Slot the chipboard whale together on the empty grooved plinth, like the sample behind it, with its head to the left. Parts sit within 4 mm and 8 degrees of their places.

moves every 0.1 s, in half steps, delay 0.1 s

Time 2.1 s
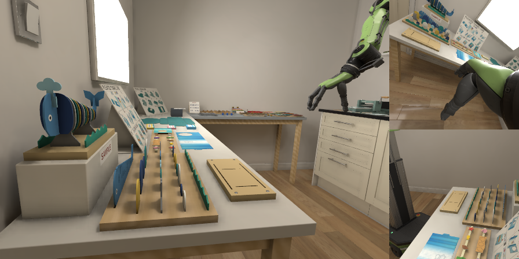C510 R629508449500600500401500517096t515488623i521606624m504606625r487607622e693407479

hold
B500500502
B502500507
B503500514
B505500522
R496500499 B506500529
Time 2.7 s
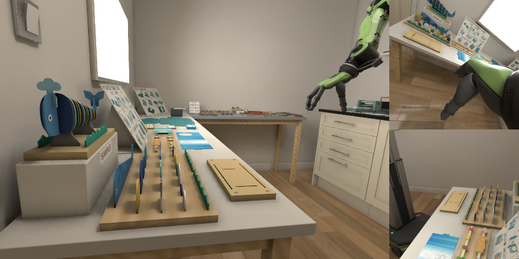C510 R627508447500600500401500515096t515488623i521606624m504606625r487607622e690407479

B508500535
B509500541
B511500548
B512501554
R498500498 B513501559
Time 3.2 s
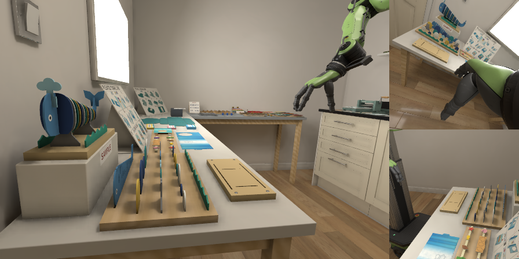C510 R609508436500600500400500501096t515488623i521606624m504606625r487607622e668407476

B514501564
B516501568
B517501572
B517501576
B518501580
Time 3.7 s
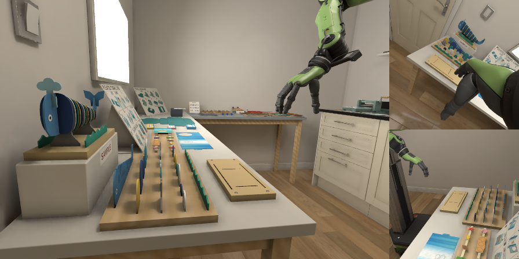C510 R580508408500600500403500474096t515488623i521606624m504606625r487607622e630407464

B518501582
B519502583
R500498498 B519502585
B519502585
B519502586
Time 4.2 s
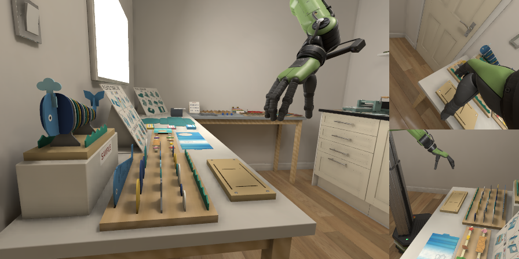C510 R558508367500600500416500446096t515488623i521606624m504606625r487607622e589407436

B519502585
B519502584
B519502582
B518502580
B518502577
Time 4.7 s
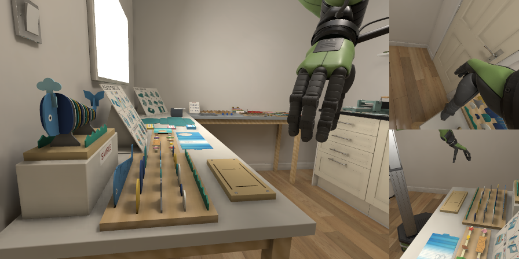C510 R550507321500600500437500423096t515488623i521606624m504606625r487607622e557406396

B517502574
B516501570
B514501566
B514501562
B513501557
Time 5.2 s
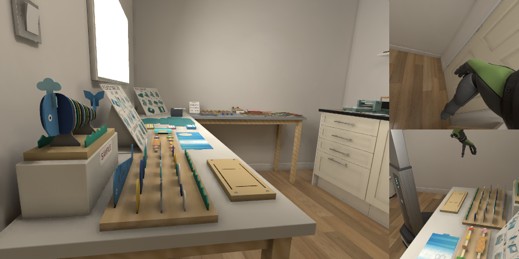C510 R554507282500600500459500409096t515488623i521606624m504606625r487607622e541406354

B511501551
B510501545
R502500502 B509501539
B507501532
B505501525
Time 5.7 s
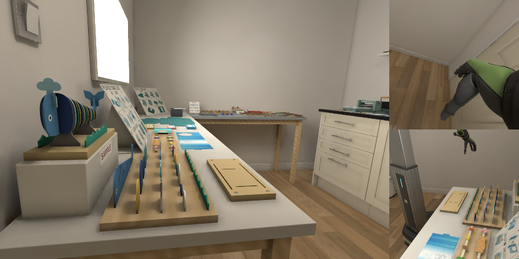C510 R562508257500600500476500403096t515488623i521606624m504606625r487607622e537406325

R500500502 B504501519
B503501512
R500500502 B500501506
B493501509
B481500523
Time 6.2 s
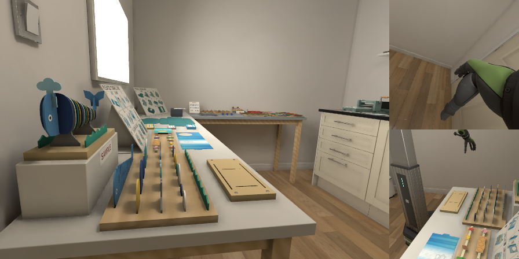C510 R565508251500600500480500402096t515488623i521606624m504606625r487607622e536407316

B467499541
R503496505 B455498558
B447497567
B441496575
R500498500 B438495577
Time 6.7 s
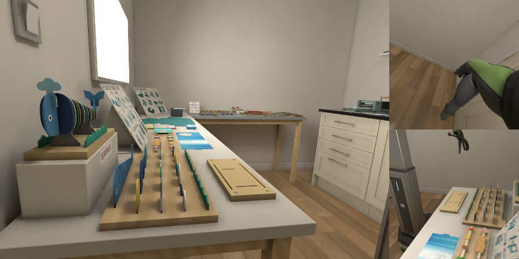C510 R581507257500600500497500400096t515488623i521606624m504606625r487607622e541407316

B438495576
R500500500 B442495571
B449496562
B458497549
B470498534
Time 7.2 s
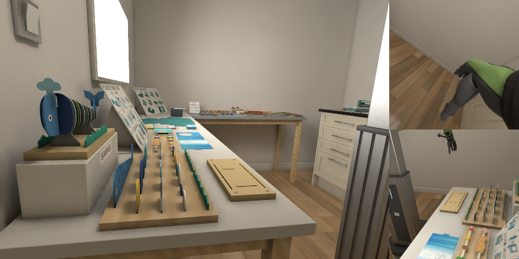C510 R603507268500600500522500402096t515488623i521606624m504606625r487607622e550406314

R499504496 B484498519
B492499502
B488499484
B476499469
R496498510 B463500454
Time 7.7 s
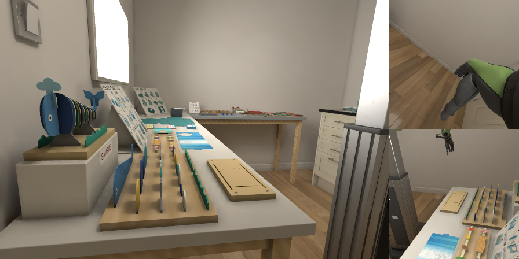C510 R604508273500600501525501403096t515488623i521606624m504606625r487607622e551407318

B453501440
R496496513 B445503431
B439503426
B437504424
B438504424
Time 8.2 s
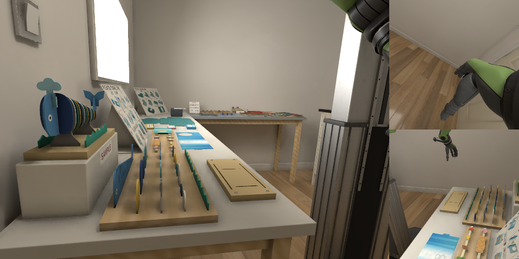C510 R577508319500600500503500400096t515488623i521606624m504606625r487607622e536407369

B442504428
B448503437
B457502448
B468502461
B480501476
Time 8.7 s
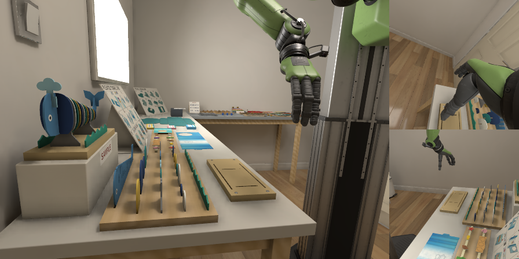C510 R560508368500600499480499402096t515488623i521606624m504606625r487607622e532407429

B493501492
R499500492
hold
hold
hold
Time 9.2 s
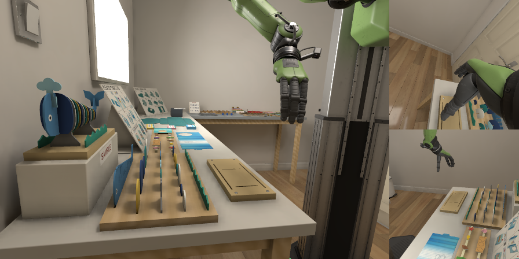C510 R559508373500600500477500403096t515488623i521606624m504606625r487607622e533407439

hold
hold
hold
B500500500
hold
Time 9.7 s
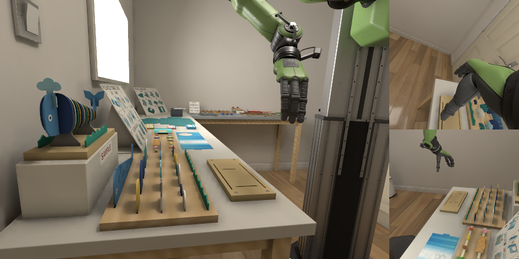C510 R559508373500600500477500403096t515488623i521606624m504606625r487607622e533407439

Ri501500500r500487501
Ri502500500m501500500r500460494
Ri502500500m502500500r502440468
Rm502500500r503451451
Rr503478455
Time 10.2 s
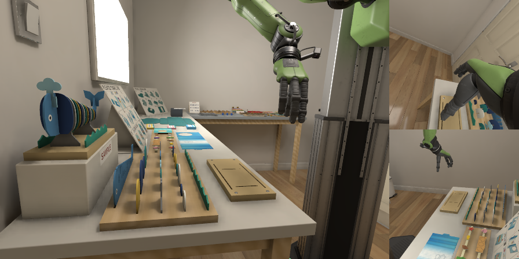C510 R559508373500600500477500403096t515488623i523605624m505606625r487562612e533407439

Rr501496476
hold
hold
R500498500r500500499
R500494500
hold
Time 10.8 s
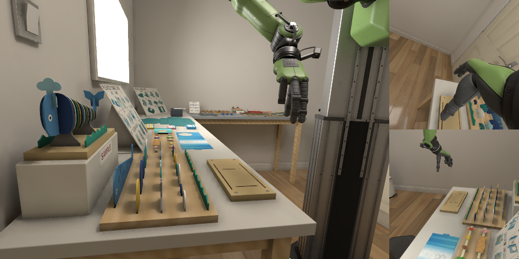C510 R559507373500600500477500403096t515488623i523606624m506606625r490540567e533407439

hold
hold
R489504504498508502500t500503501i500494501m500497500
R472508508493518503500t500511501i500485501m500488500
R451514516489530506500t500512501i500486501m500488500
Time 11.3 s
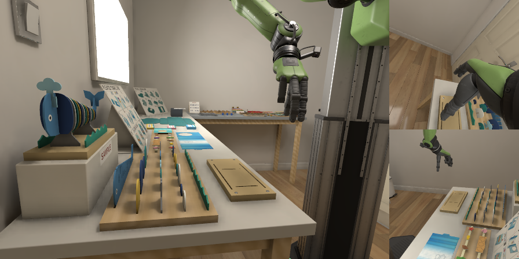C510 R559507373500600500477500403096t515488623i523605624m506606625r490540566e533407440

R432522521487542508500t500512500i501489500m500488500
R419530523484554510500t500511500i501489500m500488500
R412538516486560512500t500513500i500489500m500488500
R412544504490564511500t500513500i500489500m500488500
R413546488495566507500t500511500i500488500m500488500
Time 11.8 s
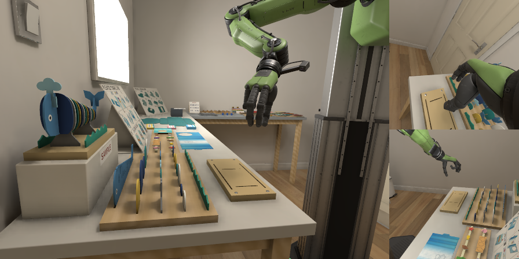C510 R539514378490599490439486422060t515508624i524582626m506585625r490540566e542433465

R410544471500568502500t500510500i500487500m500488500
R407536462502566498500t500509500i500487500m500488500
R415524464505556495500t500510500i500493500m500488500
R426514469507546495500t500510500i500495500m500495500
R444504481505534495500t500504500m500496500
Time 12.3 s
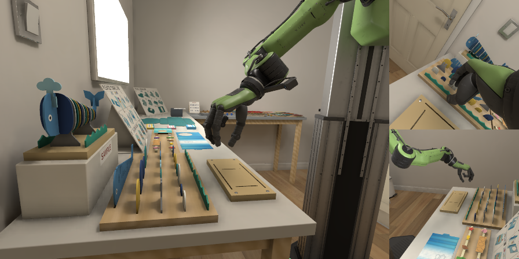C510 R517526372486599498406486468025t515525625i524563626m506566626r490540566e560468454

R463498490503522496500t500504500
R480496497500512498500t500503499i499498499m500497499
Rt500503500i500500499m500499500
Rt500501500i500501500
R498498502
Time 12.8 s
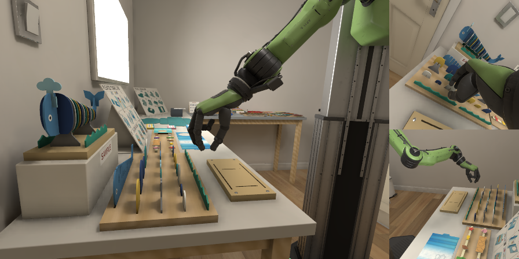C510 R509527368489599503401490486013t515532624i523560625m506561625r490540566e561472442

hold
hold
R500498500500500500500
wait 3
R490498488500498500500
R480498476500496500500
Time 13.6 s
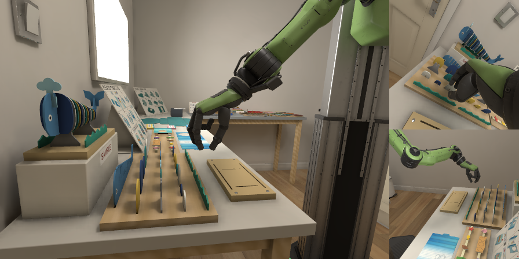C510 R508526369489599503402489486014t515532624i524562626m506561626r490540566e561472442

R483498479500496500500
R493500491
R498500498
hold
hold
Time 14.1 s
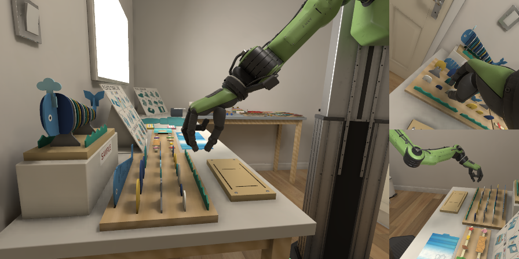C510 R505526365489599502402489484014t515532624i524562626m506561626r490540566e561472438

hold
hold
R500508500e500508500
R500522500e500524500
R500540500e500538500
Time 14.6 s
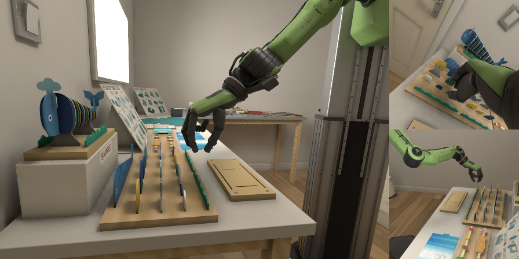C510 R505528365489599502402489484014t515532624i524562626m506561626r490540566e561472438

R500552498e502546498
R502556498e502548498
R502550498e502546500
R502544500e500544500
R500544500e500544500
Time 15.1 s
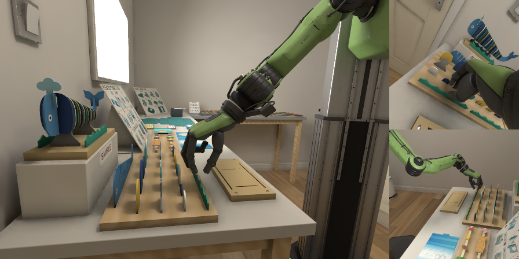C510 R505541365490599502402490484014t515532624i524562626m506561626r490540566e562484438

R500542500e500544500
R500534498e498542502
R500518500e498524502
R500504500
hold
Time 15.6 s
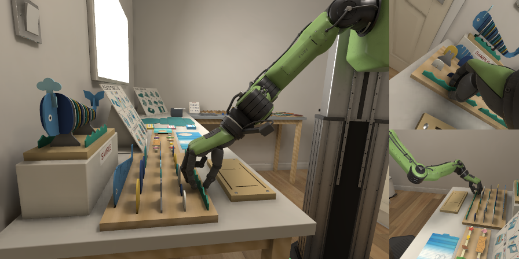C510 R505549365489599502402489484014t515532624i524562626m506561626r490540566e561495438

R502500500
hold
Rt500503500i498498500m499498500
Rt500505500i498497500m499497500
Rt500505500m499497500
Rt500506499i499496499m499496499
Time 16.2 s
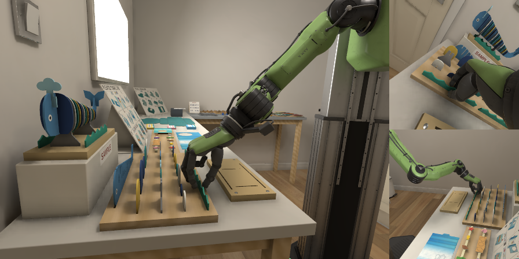C510 R505549365489599502402489484010t515535624i522560626m505560626r490540566e561495438

Rt501507499i499495499m499496499
Ri499495499m499496499
Rt501505499i500495499m500496499
Rt501507498i500495498m500495498
Rt500508497i500495498
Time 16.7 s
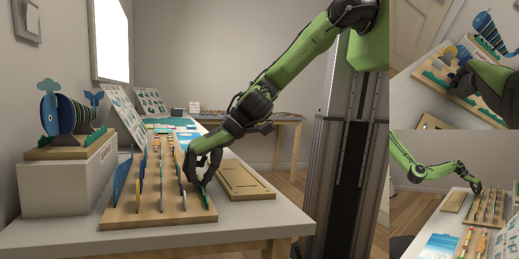C510 R505549365489599502402489484000t516540624i521555625m504555625r490540566e561495438

Rt500509497i500495498m500495498
Rt500510496m501495497
Rt501512496i499495498
Rt500512495
hold
R500494500
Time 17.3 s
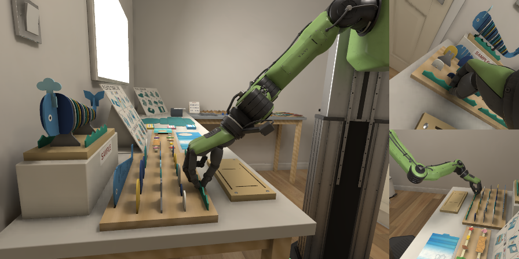C510 R505549365489599502402489484000t515541624i521554625m504555624r490540566e561495438

R500480500e500482500
R500466500e500466500
R500466500e500462500
R500480502e500478500
hold
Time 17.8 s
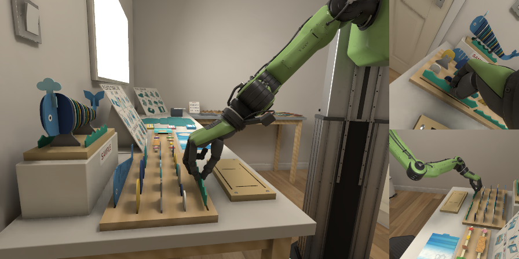C510 R505543365489599502402489484000t515541623i521555625m504554624r490540566e561489438

R500500500
hold
hold
hold
R515492521500498502500
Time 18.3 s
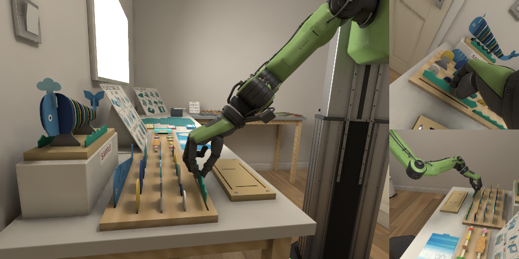C510 R505543365489599502402489484000t515541623i521555625m504554624r490540566e561488438

R531488546501498504500
R547488571501498506500
R555490582501496506500
R552494578
R544496562502498500500
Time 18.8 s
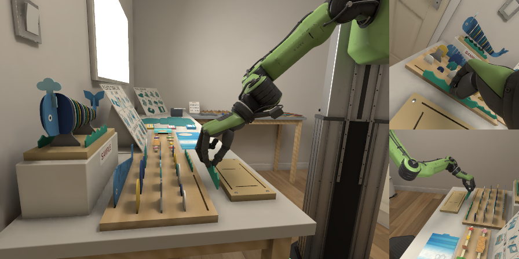C510 R514540379484599503403485482000t515541623i521555625m504554624r490540566e558483455

R532498542504498501500
R520498526
R512500514
R507502507
R504502503
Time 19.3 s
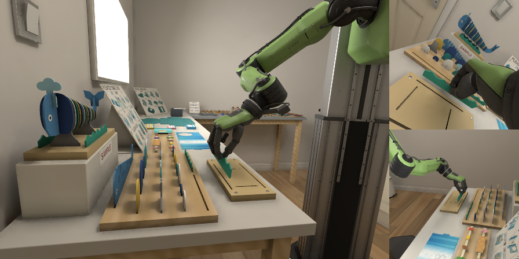C510 R521539389483599504403484480000t515541623i521555625m504554624r490540566e556475465

R502500500
hold
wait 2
R502502502500498500500
R502504502498498500500
hold
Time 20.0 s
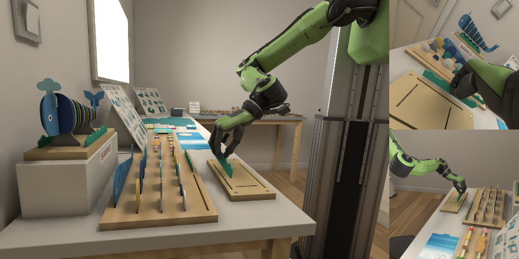C510 R522540390484599504403485479000t515541623i521555625m504554624r490540566e556475465

hold
R500500500
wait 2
R500504500
R500516500e500516500
R502530500e500530500
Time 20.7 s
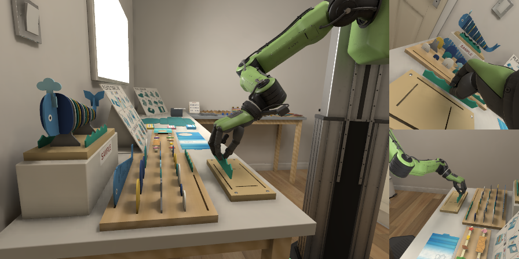C510 R522540390484599503403485479000t515541623i521555625m504554624r490540566e556474466

R502534500e500534500
R500522500e500522500
hold
hold
hold
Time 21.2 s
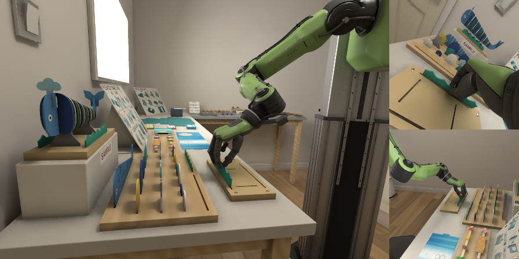C510 R522546390484599503403485479000t515541623i521555625m504554624r490540566e555480466

hold
R500500498
R503500496
hold
R503500496
R503500496500500498500
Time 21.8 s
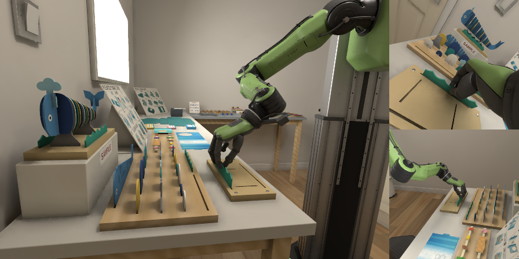C510 R522546390484599503403485479000t515541623i521555625m504554624r490540566e556481466

R505500497
R505500497
R503500496
R500502498
R498502498
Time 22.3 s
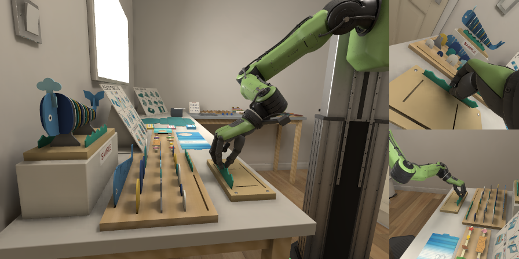C510 R523546389485599503403486479000t515541623i521555625m504554624r490540566e557482465

R496502497
hold
hold
R500500498
hold
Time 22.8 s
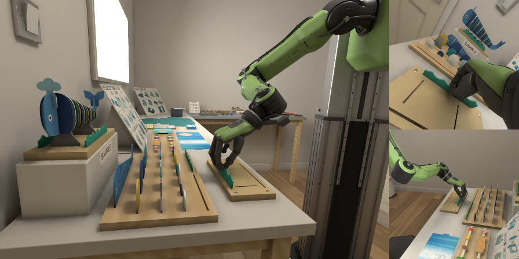C510 R522547389485599503403486479000t515541623i521555625m504554624r490540566e557483465

hold
R500500500
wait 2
R500502500
R500510500e500508500
R500516500e500514500
R500512500
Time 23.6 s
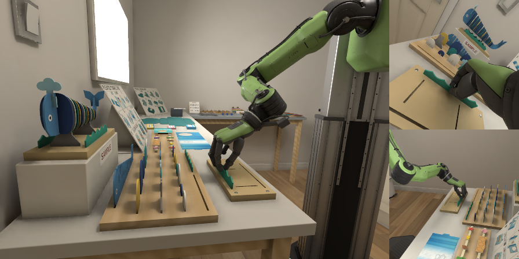C510 R522548388485599503403486479000t515541623i521555625m504554624r490540566e557484464

hold
hold
Rt499496500i499502500m500503500
Rt500498499
Rt501498499i499502500m501503500
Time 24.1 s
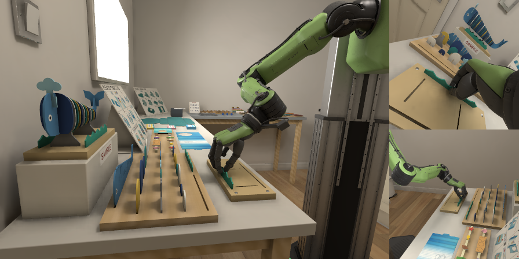C510 R522549388485599503403486479001t515539623i520556625m504556624r490540566e557485464

Rt500496500i500502500m501503500
Rt498493501i501502500m500503500
Ri501502500m499503500
Ri501503500m499503501
Ri500504501
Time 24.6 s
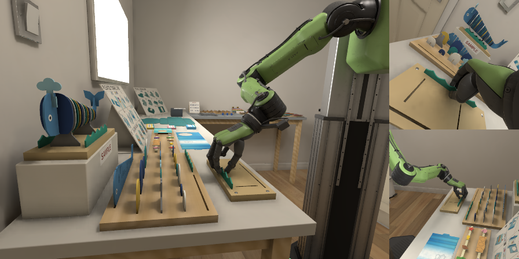C510 R522549388485599503403486479012t513533624i521559625m505560624r490540566e557485464

Ri500503501
hold
hold
R500494500
R500482500e500482500
R500466500e500466500
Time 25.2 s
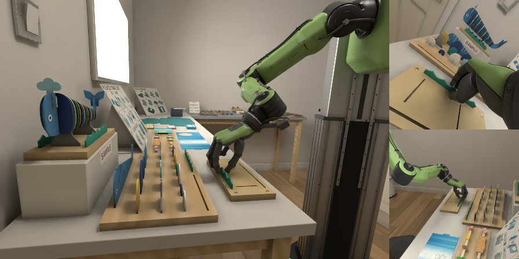C510 R522548388485599503403486479015t513532624i521562626m504562625r490540566e557485464

R500454500e500454500
R500454500e500454500
R500462500e502460500
R500480500e502478500
hold
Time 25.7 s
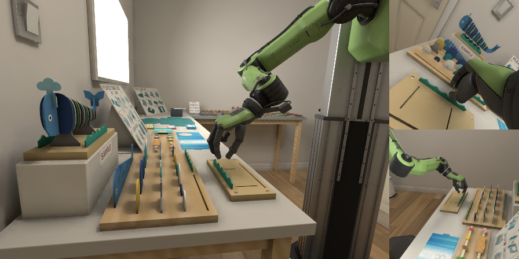C510 R522538388485599503403486479015t513532624i521562626m504562625r490540566e557474464

hold
hold
hold
R480502523501500504500t502500500i503500499m502501500
R458508548503502507500t502504499i503497499m502499499r500500499
R436510570502504511500t501499501i502501500m501501500r500501500
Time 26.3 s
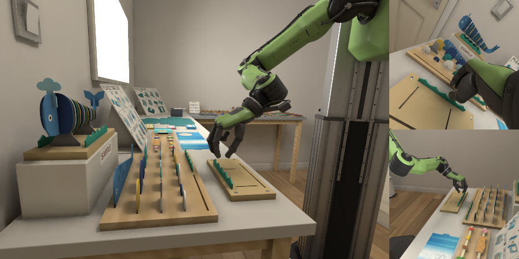C510 R520538390484599504403485479015t514532624i522562625m505562625r490540566e556472465

R423508583502506511500t501502500i500499500m500499500r500500499
R426504579504506511500t501506498i499497499m500497499r500500498
R439502565505506509500t501510497i499495499m500495498r500500497
R456500545r500500497
R473500530502502502500r500500497
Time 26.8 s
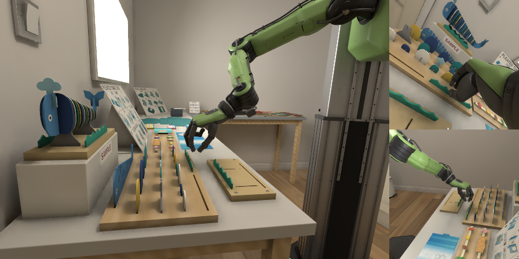C510 R502540409476597508404477483005t516539622i523558624m506559624r490540564e547454469

R485498516502502502500t499491503i501504501m500504502r500500503
R495498507
hold
R500500500
hold
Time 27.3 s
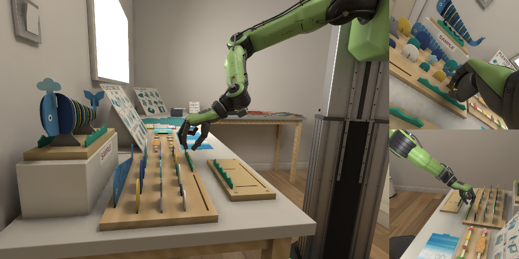C510 R498540414474596509404476484012t515534624i523561625m506561625r490540565e545450469

hold
hold
R502504500
R502518500e500516500
R500532500e498532500
R500542500e500542500
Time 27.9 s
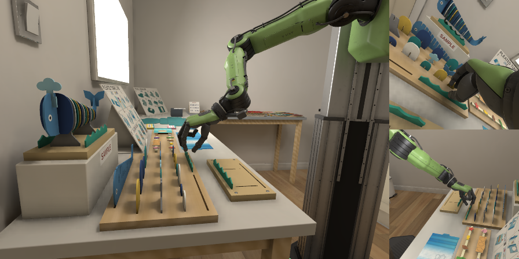C510 R498542414474596509404476484014t515533624i524561625m506562625r490540566e545452469

R500538500e498538500
R502526500e498524500
hold
hold
hold
